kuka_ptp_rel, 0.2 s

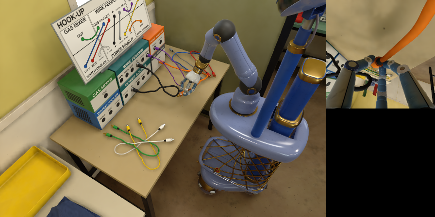R joints -25 27 -45 138 -100 -56 -64, 410 56 874, 23 55 -80, -93 36 -3, 14, tips 0 -23 150, 3 10 147, -7 9 147. Torso joints 500. Base. Camera -34 956 1911, 36 -53 -76, -85 -52 -4

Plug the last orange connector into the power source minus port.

PTP_REL {A1 -2.16, A2 -1.51, A3 0.62, A4 1.66, A5 12.69, A6 7.57, A7 2.71}
GRIP(43.6)
